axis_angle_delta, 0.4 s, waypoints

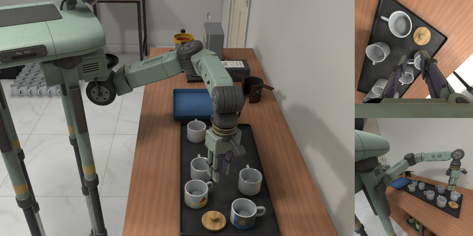R 418 -528 971, 0 1 -100, -100 -7 0, 30. Base. Camera -27 -1161 1674, 36 74 -56, 90 -43 1

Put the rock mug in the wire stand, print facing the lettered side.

position: 1.6 -6.2 -2.3; rotation: -0.01 -0.01 1.00 26.4
